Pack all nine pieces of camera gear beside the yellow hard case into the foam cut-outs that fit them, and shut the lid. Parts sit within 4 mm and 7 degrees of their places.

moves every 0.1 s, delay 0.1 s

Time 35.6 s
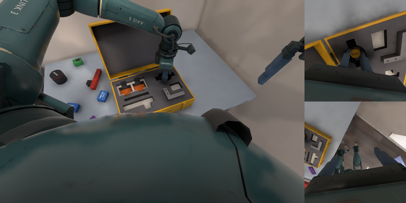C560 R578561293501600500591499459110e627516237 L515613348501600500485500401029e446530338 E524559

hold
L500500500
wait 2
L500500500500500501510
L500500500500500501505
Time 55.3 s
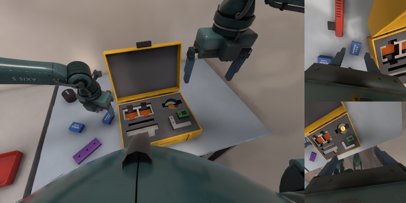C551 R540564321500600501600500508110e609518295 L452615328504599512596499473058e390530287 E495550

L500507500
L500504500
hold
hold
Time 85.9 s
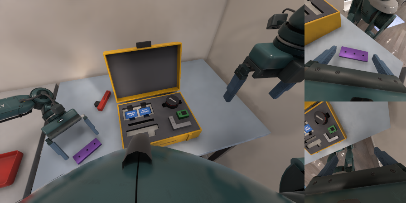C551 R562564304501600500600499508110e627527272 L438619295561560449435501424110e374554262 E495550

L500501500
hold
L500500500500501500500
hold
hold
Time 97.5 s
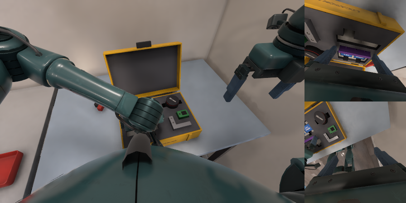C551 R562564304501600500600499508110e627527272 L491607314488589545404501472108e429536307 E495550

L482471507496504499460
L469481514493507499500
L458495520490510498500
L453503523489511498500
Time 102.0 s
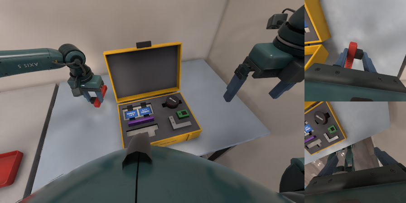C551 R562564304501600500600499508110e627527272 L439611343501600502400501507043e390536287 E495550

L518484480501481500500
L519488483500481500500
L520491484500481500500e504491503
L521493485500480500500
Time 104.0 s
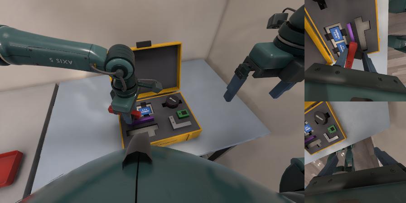C551 R562564304501600500600499508110e627527272 L484598313500600501481501402043e411526300 E495550

L522499490500480499500
L522501491500481499500
L522504491500482499500
L520509493500484500500
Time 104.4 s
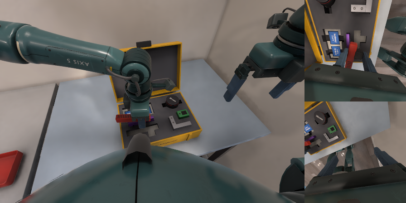C551 R562564304501600500600499508110e627527272 L493598309500600500507500400043e419526304 E495550

L516514495500487500500e517503505
L510516497500491499500
L505515499
L501512500500499500500
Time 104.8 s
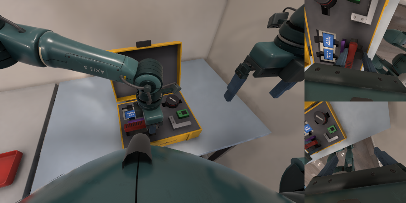C551 R562563304501600500600499508110e627527272 L500604307501600500527500404043e426528306 E495550

L500508500
hold
L500501500
hold
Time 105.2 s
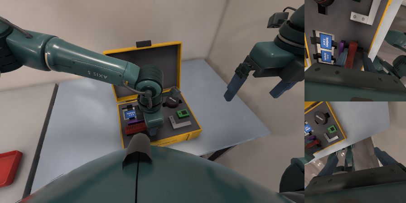C551 R562563304501600500600499508110e627527272 L500607307501600500527500404043e427530306 E495550

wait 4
L500501500
L500503500
L500504499
L500503500
L500503500
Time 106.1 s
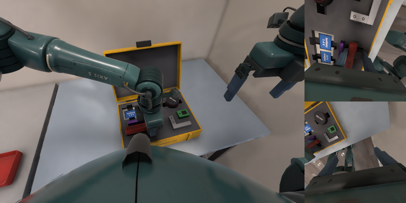C551 R562563304501600500600499508110e627527272 L500608307501600500527500404043e428531307 E495550

L500505500
L500507500
L500509500
L499510500
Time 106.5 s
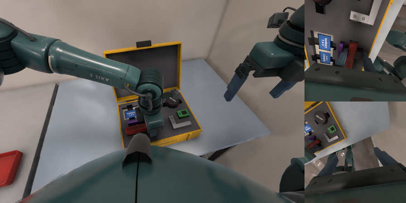C551 R562563304501600500600499508110e627527272 L500609307500600500527500404043e428531307 E495550

hold
hold
hold
L499504500
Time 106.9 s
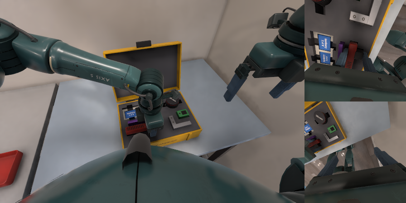C551 R562563304501600500600499508110e627527272 L500609307500600500527500404043e428531307 E495550

L500500500
L501498500
L501497500
hold
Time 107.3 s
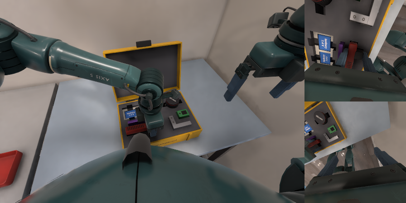C551 R562563304501600500600499508110e627527272 L500609307501600500527500404043e428531307 E495550

hold
L500499500
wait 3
L500500500500500498500
L500500500500500497500
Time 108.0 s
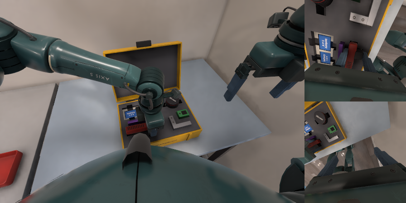C551 R562563304501600500600499508110e627527272 L500608307501600500527500404043e428531307 E495550

L500501500
L501502500
L501503500
L500504500
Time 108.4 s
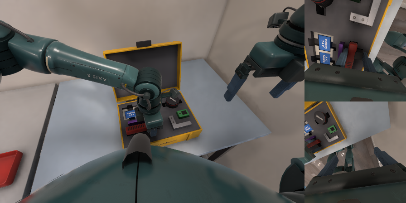C551 R562563304501600500600499508110e627527272 L501609307504600500527499404043e427532307 E495550

hold
hold
hold
L500503500
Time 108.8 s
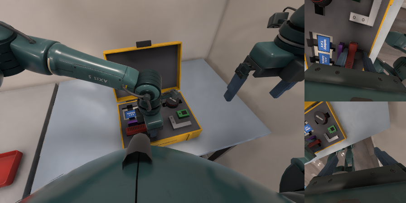C551 R562563304501600500600499508110e627527272 L501610307504600500527499404043e427532307 E495550

L500505500
L500504500
L500502500
hold
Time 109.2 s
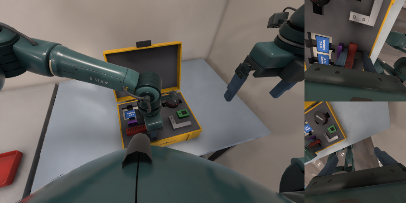C551 R562563304501600500600499508110e627527272 L501611307503600500527499404043e427533307 E495550

hold
L500500499500500500510
L500500499500500500509
L500500500
hold
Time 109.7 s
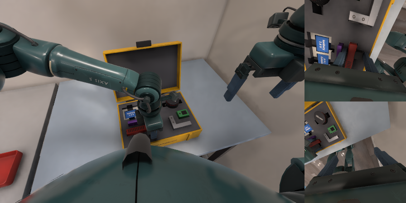C551 R562563304501600500600499508110e627527272 L501611307504600500527500404052e427533307 E495550

hold
hold
R497499506499500500500e498494504 L500497500
R494499513 L500492500
R492499522 L499487500
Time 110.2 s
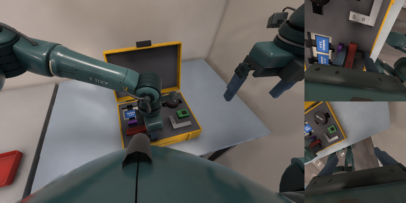C551 R562563305501600500600499508110e627526273 L501611307504600500527499404052e427533307 E495550

R492500529 L500485499
R492500532 L503480491
R493500530 L506478480
R495501522 L507487473
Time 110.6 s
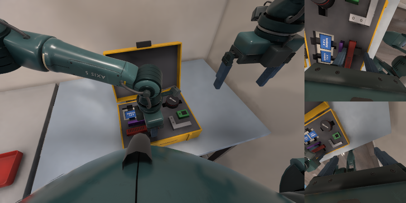C551 R559563316501600499600499508110e622524281 L501604305504600500527499404052e426530306 E495550

R497501515 L508497471
R499501508 L507503477
L504505484500500500500
L502504492
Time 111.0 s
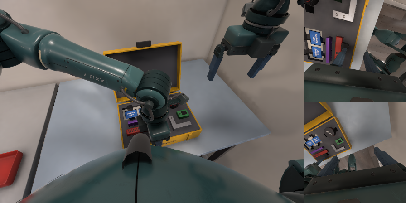C551 R557564323501600499600499508110e619523285 L504602294503600501527500404052e430527307 E495550

hold
hold
hold
B500499502
B499497508
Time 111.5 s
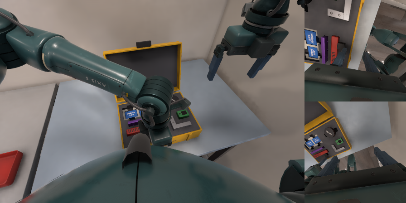C551 R557564323501600500600499508110e619523285 L504603292503600501527500404052e432528307 E495550

B497493516
B495489526
B494485535
B493482543
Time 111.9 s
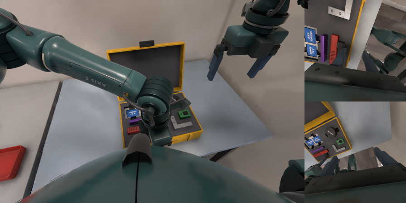C551 R557564323501600500600499508110e619523285 L505603292503600501527500404052e432528307 E495550

B492479551
B492476558
B491473564
B490470569
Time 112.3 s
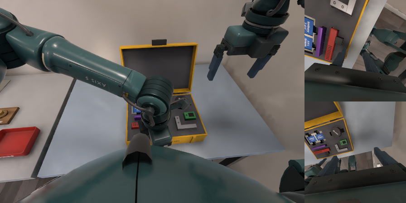C551 R557564323501600500600499508110e619523285 L505603292504600501527500404052e432528307 E495550

B489468574
B489467578
B488466581
B488465583
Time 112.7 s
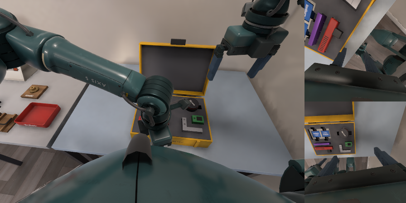C551 R557564323501600500600499508110e619523288 L504603292504600501527500404052e431528304 E495550

B488465583
B489465583
B489465582
B489466580
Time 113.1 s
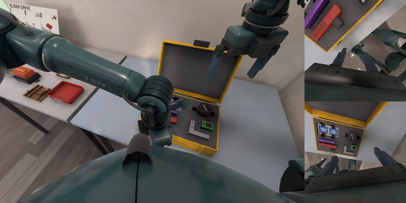C551 R557564323501600500600499508110e619523288 L504603292504600501527500404052e431528304 E495550

B489468576
B489469572
B490471567
B491474561
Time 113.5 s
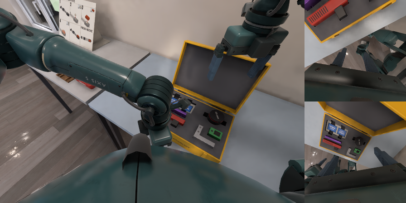C551 R557564323501600500600499508110e619523285 L504603292504600501527500404052e432528307 E495550

B492478554
B493481547
B494484540
B495487531
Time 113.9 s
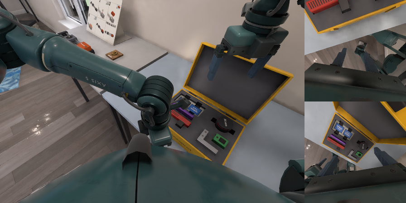C551 R557564323501600500600499508110e619523287 L504603292503600501527500404052e431528306 E495550

B496490522
B498494513
hold
hold
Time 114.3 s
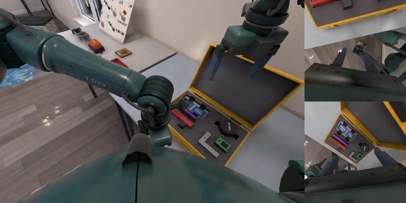C551 R557564323501600500600499508110e619523285 L504603292503600501527500404052e431528307 E495550

hold
hold
hold
hold
E496500
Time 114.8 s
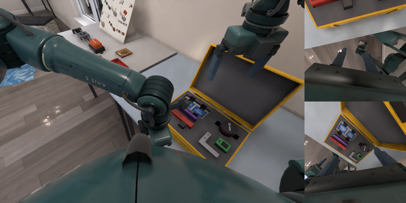C551 R557564323501600500600499508110e619523285 L504603292503600501527500404052e432528307 E495550

E476499
E445497
E413495
E393494
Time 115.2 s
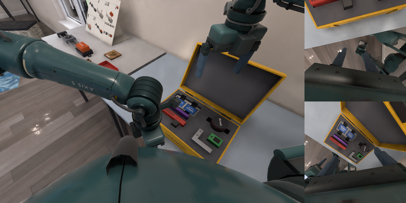C551 R545564330501600500598499520110e611523300 L497603292503600501539500408052e422528297 E488550

E392495
E412496
E445497
hold
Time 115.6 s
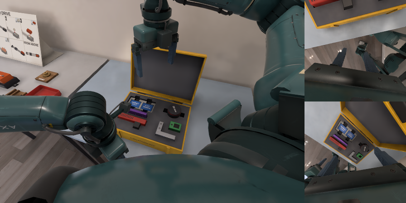C550 R504564339501600500583499556110e576524336 L473603286503600502571500430052e403528262 E466549

hold
hold
hold
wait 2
R500498502500502500470
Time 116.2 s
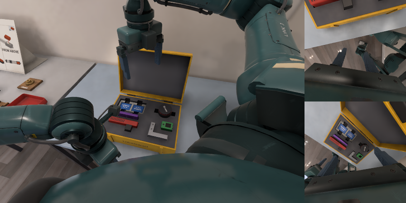C549 R494564339501600500577499564110e566524343 L468603283502600502577500437052e400529253 E460549

R500496504499505499500
R499494507499509499500
R499492509499512499500
R499490512499515500500
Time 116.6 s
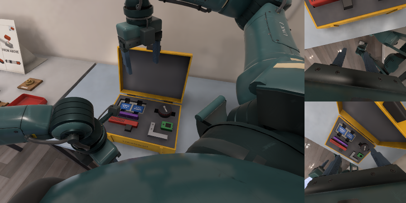C549 R493562341502600499583499556085e566523343 L468603283502600502577500437052e400529253 E460549

R499489513500517500500
R500490514501518500500
R500491515501518500500
R501493515502519500500
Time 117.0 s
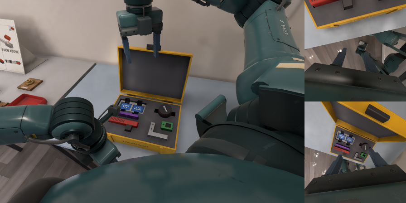C549 R493558346502600499594499534080e565522343 L468603283502600502577500437052e400529253 E460549

R501494515502519500500
R502495515501518500500
R503495515501518500500
R505496516501518500500e503496498
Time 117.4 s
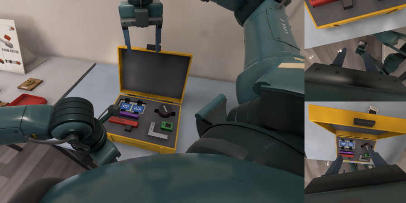C549 R494555353502600500600498507080e564521343 L468603283502600502577500437052e400529253 E460549

R505497516501518500500
R506498517500519501500
R507500519499519500500
R509501520497518500500
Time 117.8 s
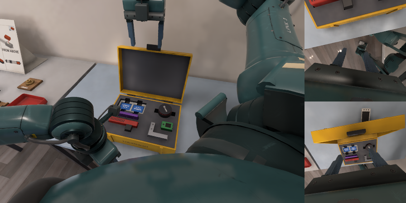C549 R496554360501600500598499479080e565520342 L468603283502600502577500437052e400529253 E460549

R510501522496517501500
R512502525495517503500
R515504528494517504500
R520507531491514505500
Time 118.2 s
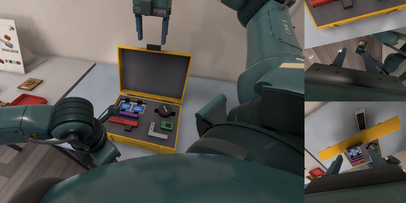C549 R501555370498600494589499454080e566522342 L468603283502600503577500437052e400529253 E460549

R523512534489511506500
R526520533488507508500
R527528529489503508500
R527536521491499507500
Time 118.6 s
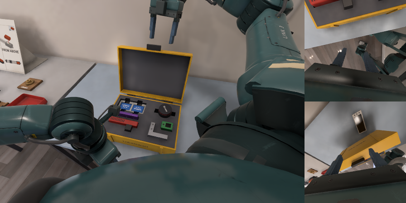C549 R512561384486597478582499442080e568526343 L468603283502600503577500437052e400529253 E460549

R524542514493495505500e504513500
R522547507494494504500e505513499
R518549503495493503500
R515551499496493502500
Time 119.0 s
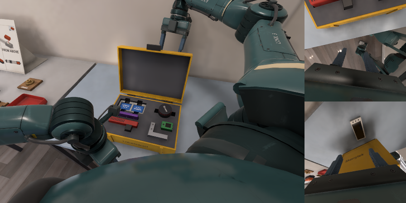C549 R522580389481592466585498448080e570532343 L468603283502600502577500437052e400528253 E460549

R511552496496494502500
R509553493496495502500
R506551492496495502500
R503545493497496502500
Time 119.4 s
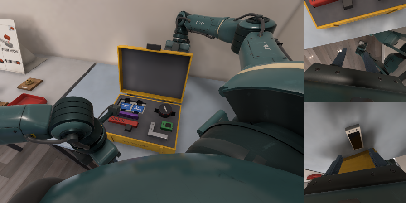C549 R526599387482590460589498455080e570540343 L468603283502600503577500437052e400528253 E460549

R500537494497498502500
R500526494
R499518495499500501500
R499510496
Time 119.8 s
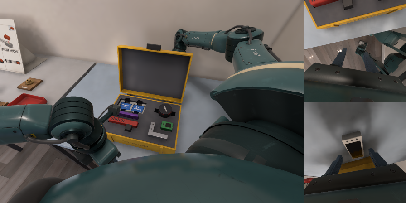C549 R527616384481587455591498459080e567546344 L468603283502600502577500437052e400528253 E460549

R499505497
hold
hold
R500500500
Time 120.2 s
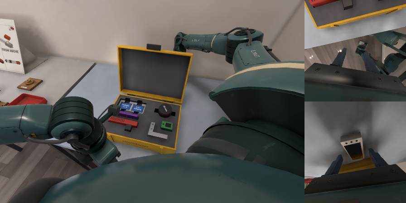C549 R527618383481587455591499459080e568547343 L468603283502600502577500437052e400528253 E460549

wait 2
R498505496499499500500
R496510493
R495513490
R495512489
R497510491
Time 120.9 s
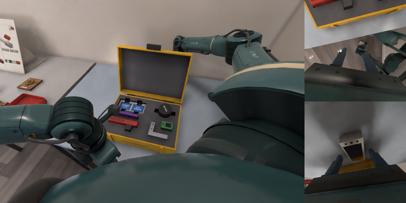C549 R526621381481587454592498460080e568549343 L468603283502600502577500437052e400528253 E460549

R498506495
hold
hold
R500500500500500500466
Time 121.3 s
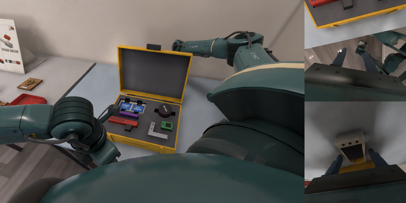C549 R524625378481587454592498460080e569549343 L468603283502600502577500437052e400528253 E460549

hold
hold
hold
hold
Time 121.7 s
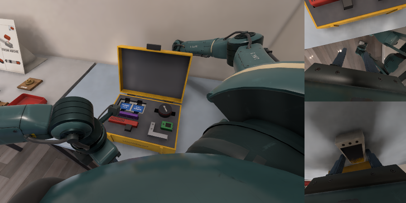C549 R524625378481587454592498460059e569549343 L468603283502600502577500437052e400528253 E460549

hold
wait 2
R501494502
R501486504501501499500e502491500
R501475509502501499500
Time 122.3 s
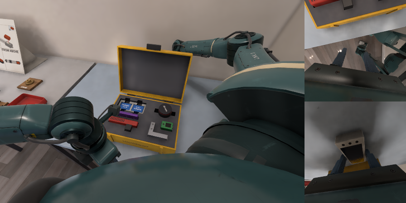C549 R524624378481587454592498460058e569549343 L468603283502600502577500437052e400528253 E460549

R500466513503502499500
R500458518503503499500
R498452520503504499500
R496450520504506498500
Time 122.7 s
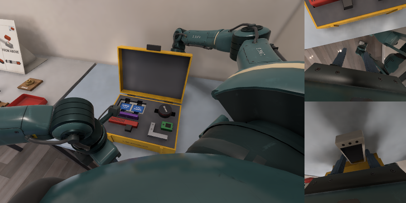C549 R525611383481589458590499457058e570544343 L468604283502600502577500437052e400529253 E460549

R494449519504507497500
R493449518504509497500
R490450517505511497500
R487450515505512497500e488478503
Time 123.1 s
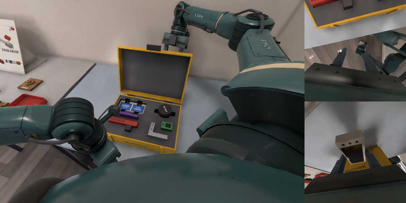C549 R523592391481591464586498449058e567537344 L468603283502600502577500437052e400529253 E460549

R484450513505514496500e486476502
R481451509504516496500
R479455504504517496500
R478460498503517497500
